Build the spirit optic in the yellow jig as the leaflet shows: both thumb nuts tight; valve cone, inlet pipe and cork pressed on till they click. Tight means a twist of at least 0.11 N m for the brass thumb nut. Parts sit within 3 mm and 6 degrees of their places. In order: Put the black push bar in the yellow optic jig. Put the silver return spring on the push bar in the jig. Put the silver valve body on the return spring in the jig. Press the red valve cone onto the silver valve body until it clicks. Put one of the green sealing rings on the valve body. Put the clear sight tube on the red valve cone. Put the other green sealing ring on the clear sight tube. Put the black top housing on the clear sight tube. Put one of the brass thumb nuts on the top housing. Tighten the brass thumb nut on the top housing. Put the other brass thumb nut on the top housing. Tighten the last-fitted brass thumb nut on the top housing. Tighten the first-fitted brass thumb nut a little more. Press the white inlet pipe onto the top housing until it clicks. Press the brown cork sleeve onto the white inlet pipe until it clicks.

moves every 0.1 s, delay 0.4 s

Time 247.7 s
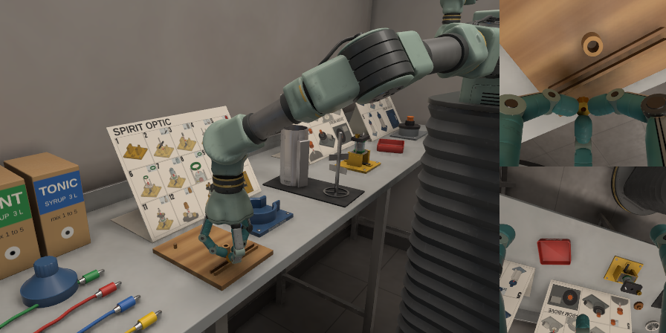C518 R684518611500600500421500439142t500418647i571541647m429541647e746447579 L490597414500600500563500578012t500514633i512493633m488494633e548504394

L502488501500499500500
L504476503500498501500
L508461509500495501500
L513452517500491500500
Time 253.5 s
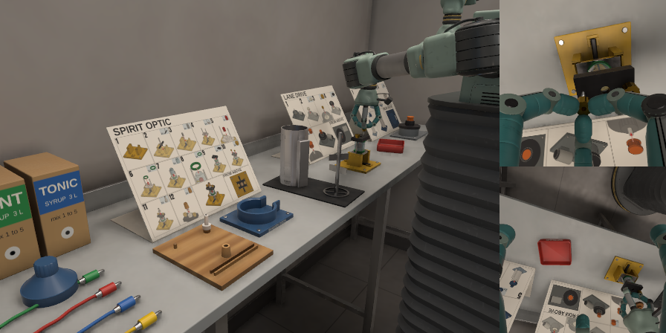C518 R684518612500600500421500439142t500418647i571541647m429541647e746446579 L609575598500600500464500407012t500515633i512494633m488494633e583516532

L500504498
Lt500494496m504503497
hold
hold
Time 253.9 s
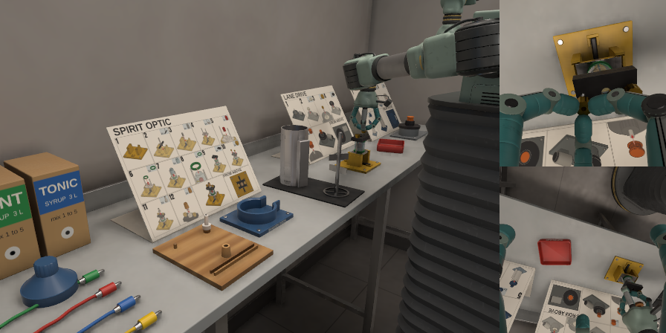C518 R684518612500600500421500439142t500418647i571541647m429541647e746446579 L609577598500600500464500407012t500515633i512494633m488494633e583518532

L499500498500514500500i495505496m506504495
L499500498500529500500t500493495m506505495
L499500498500547500500
L499500498500559500500
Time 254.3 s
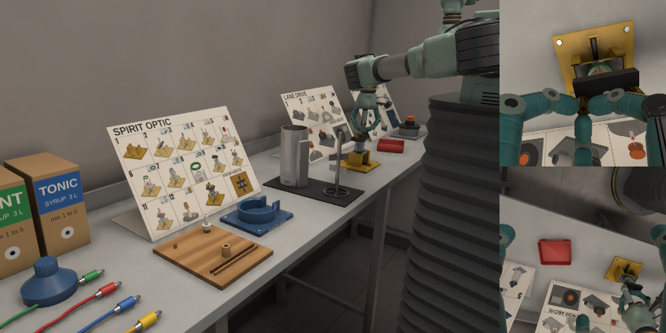C518 R684518612500600500421500439142t500418647i571541647m429541647e746446579 L609578598499600500464500407012t500514632i512494633m488494633e583518532

L499500498500567500500t500494496
L499500498500569500500
L499500498500570500500e501494501
L499500498500570500500
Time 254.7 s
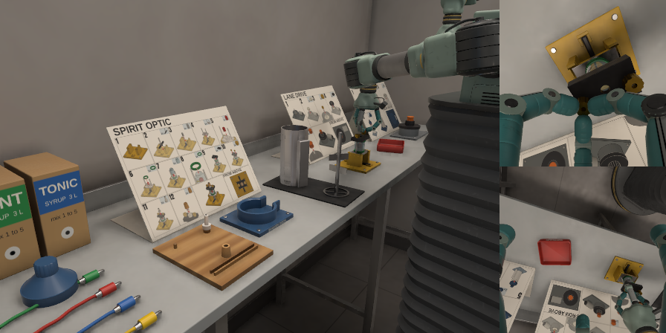C518 R684518612500600500421500439142t500418647i571541647m429541647e746446579 L609578598499600500426500433012t500514632i512494633m488494633e583516533

L499500498500570500500
L499500498500570500500
L499500498500570500500
L500500498500570500500
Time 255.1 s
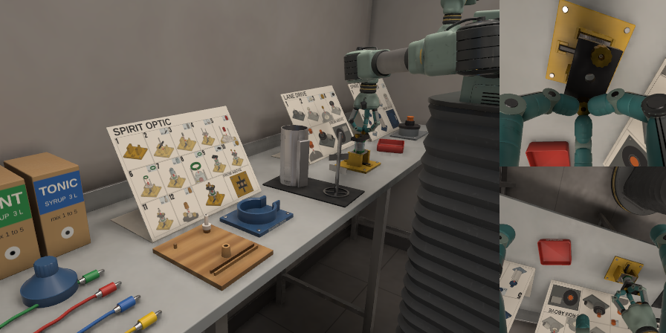C518 R684518612500600500421500439142t500418647i571541647m429541647e746446579 L609578598500600500401500511012t500514632i512494633m488494633e582513533

L500500498500570500500
L500500498500570500500
L500500498500570500500
L500500498500570500500
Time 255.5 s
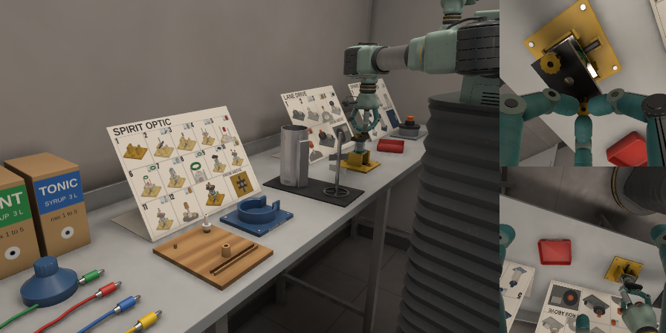C518 R684518612500600500421500439142t500418647i571541647m429541647e746446579 L609578598500600500442500581012t500514632i512494633m488494633e582509533

L500500498500570500500
L501500498500570500500
L501500498500570500500e504500501
L501500498500570500500
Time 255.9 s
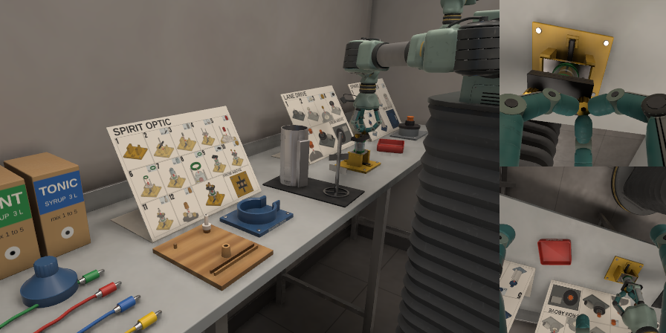C518 R684518612500600500421500439142t500418647i571541647m429541647e746446579 L609578598500600500532500595012t500515632i512494633m488494632e582506534

L501500497500570500500
L501500497500570500500
L501500497500570500500
L500500497500570500500
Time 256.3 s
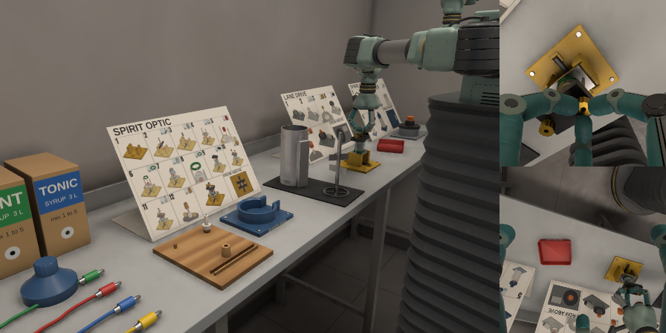C518 R684518612500600500421500439142t500418647i571541647m429541647e746447579 L609578598500600500587500549012t500515632i512494633m488494632e583504534

L500500497500570500500
L500500497499568500500
L500500497499560500500
L500500497500549500500
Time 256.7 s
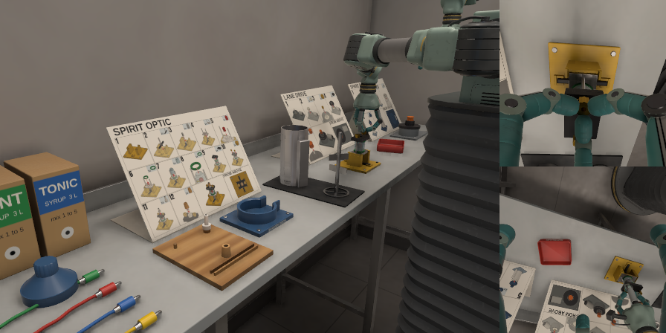C518 R684518612500600500421500439142t500418647i571541647m429541647e746447579 L609578598500600500591500458012t500515632i512494633m488494632e583502534

L500500496500531500500
hold
L500500497500505500500
hold
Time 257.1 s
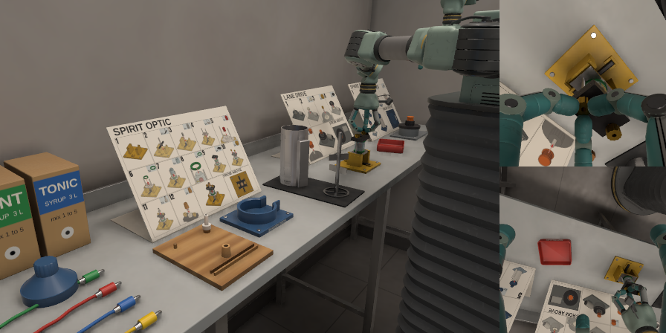C518 R684518612500600500421500439142t500418647i571541647m429541647e746446579 L609578598500600500548500412012t500514632i512494633m488494633e584500535

hold
Lt500495497i497505498m505503497
Lt500498499i499502499m502501499
Lt500501500i501500500m499500500
